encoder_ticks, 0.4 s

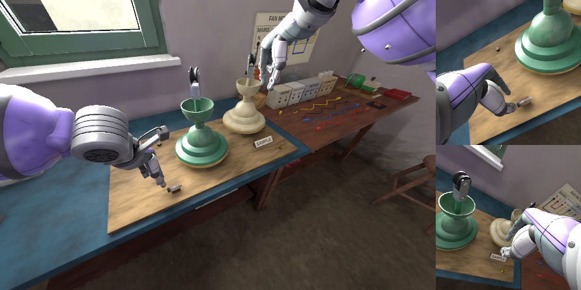R joints 131 58 -61 109 -104 97 -134, 536 -243 294, 0 0 -100, 100 0 0, 9, tips 15 30 124, 15 64 125, 6 44 74, -10 40 66. L joints 147 37 -119 122 72 -63 105, 479 70 71, -22 -20 -95, -94 -20 26, 11, tips 15 -29 124, 15 -65 125, 6 -44 74, -10 -40 66. Torso joints 293. Base. Camera 202 -22 421, 72 -19 -67, -26 -97 0
3540,2710,1352,3286,862,3150,521,9,15,30,124,15,64,125,6,44,74,-10,40,66,3719,2472,695,3435,2872,1328,3245,11,15,-29,124,15,-65,125,6,-44,74,-10,-40,66,293,0,0,2048

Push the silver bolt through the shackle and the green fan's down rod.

3540,2710,1352,3286,862,3150,521,10,16,29,125,15,65,126,6,43,74,-10,40,66,3703,2465,690,3436,2852,1328,3266,5,16,-35,123,16,-60,124,6,-44,74,-10,-40,66,293,0,0,2048
